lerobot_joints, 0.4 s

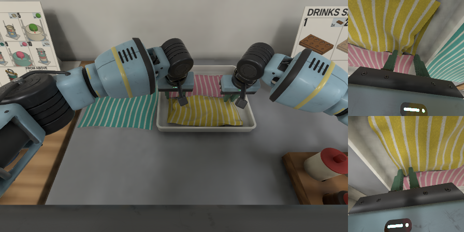R joints 96 37 -75 92 61 -83 52, 596 -208 24, 25 0 -97, -1 100 -1, 16. L joints 103 7 -83 73 60 -84 66, 600 -4 34, 27 0 -96, 0 100 0, 44. Torso joints 393. Base. Head 0 55. Camera 191 0 485, 57 0 -82, 0 -100 0
{"right_j1.pos": 95.6, "right_j2.pos": 37.4, "right_j3.pos": -74.7, "right_j4.pos": 91.8, "right_j5.pos": 60.8, "right_j6.pos": -82.9, "right_j7.pos": 51.8, "right_grip.pos": 14, "left_j1.pos": 102.8, "left_j2.pos": 6.9, "left_j3.pos": -83.0, "left_j4.pos": 73.4, "left_j5.pos": 59.6, "left_j6.pos": -84.2, "left_j7.pos": 66.1, "left_grip.pos": 40, "t1.pos": 392.6, "forward.pos": 0.0, "left.pos": 0.0, "turn_left.pos": 0.0, "pan.pos": 0.0, "tilt.pos": 55.0}

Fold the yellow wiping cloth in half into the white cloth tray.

{"right_j1.pos": 95.5, "right_j2.pos": 38.2, "right_j3.pos": -74.5, "right_j4.pos": 91.9, "right_j5.pos": 61.0, "right_j6.pos": -82.6, "right_j7.pos": 51.1, "right_grip.pos": 42, "left_j1.pos": 102.6, "left_j2.pos": 7.9, "left_j3.pos": -82.8, "left_j4.pos": 74.2, "left_j5.pos": 59.6, "left_j6.pos": -84.3, "left_j7.pos": 65.9, "left_grip.pos": 42, "t1.pos": 392.6, "forward.pos": 0.0, "left.pos": 0.1, "turn_left.pos": 0.0, "pan.pos": 0.0, "tilt.pos": 55.0}
